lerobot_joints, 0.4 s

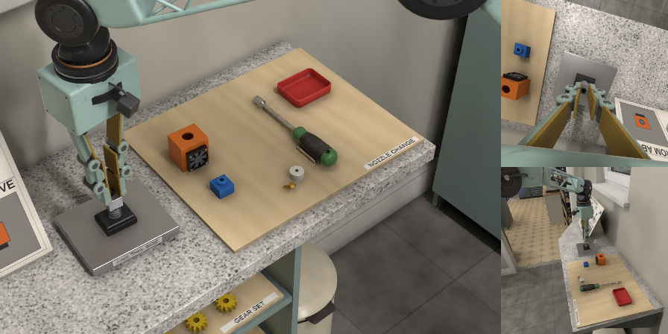R joints 49 63 47 0 70 34, 727 -793 106, 0 1 -100, 99 12 0, 17. Torso joints 146. Base. Camera 1123 78 1053, -44 -56 -70, -78 62 -1
{"j1.pos": 48.8, "j2.pos": 63.4, "j3.pos": 46.8, "j4.pos": 0.4, "j5.pos": 70.1, "j6.pos": 34.3, "grip.pos": 10, "t1.pos": 146.0, "forward.pos": 0.0, "left.pos": 0.0, "turn_left.pos": 0.0}

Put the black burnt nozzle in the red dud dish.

{"j1.pos": 48.7, "j2.pos": 63.5, "j3.pos": 46.7, "j4.pos": 0.0, "j5.pos": 70.1, "j6.pos": 69.6, "grip.pos": 10, "t1.pos": 146.0, "forward.pos": 0.2, "left.pos": -0.2, "turn_left.pos": 0.0}
